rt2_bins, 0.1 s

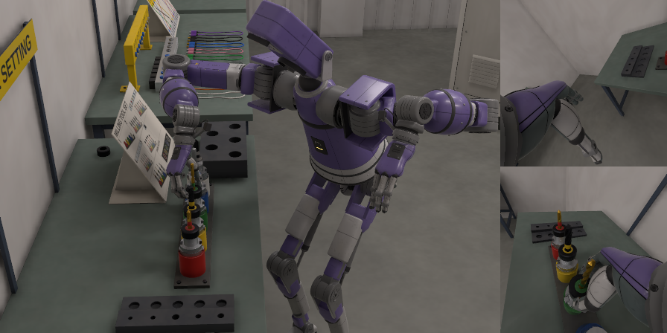R 467 -147 156, -19 33 -93, 98 7 -17, 44, tips 14 17 124, 24 75 125, 6 75 125, -11 43 56. L 334 429 322, 0 0 -100, -99 -17 0, 96, tips 15 12 123, 21 -106 124, 4 -106 125, -13 -107 122. Base. Camera 1569 1148 1217, -62 -60 -50, -69 73 -1

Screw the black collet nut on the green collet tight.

0 128 129 128 128 128 131 138 128 127 128 128 128 128 128 130 128 128 128 128 128 128 128 128 128 128 0 128 128 128 128 128 128 128 128 128 128 128 128 128 128 128
